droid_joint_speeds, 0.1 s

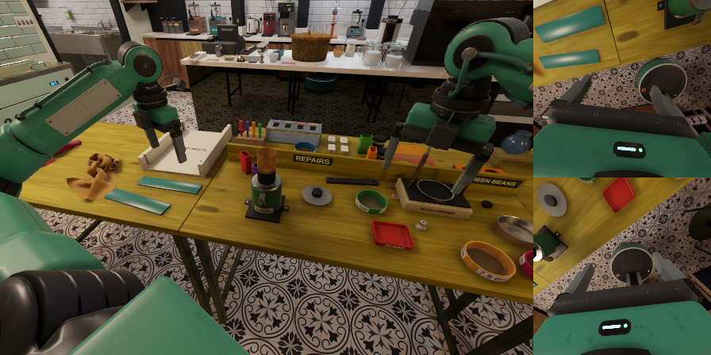R joints 110 12 -89 82 -71 98 -108, 577 30 322, 0 0 -100, 0 -100 0, 110. L joints -53 84 79 112 96 -115 18, 379 570 274, 0 0 -100, 0 -100 0, 110. Torso joints 581. Base. Head 37 38. Camera 123 55 585, 63 47 -62, 60 -80 0

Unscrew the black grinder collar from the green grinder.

[0.00, 0.00, 0.00, 0.00, 0.01, 0.01, 0.01, 0.00, 0.00, -0.01, 0.00, 0.01, 0.01, 0.00, 0.00, 0.00, 0.000, 0.000, 0.000, 0.00, 0.00, 0.00]
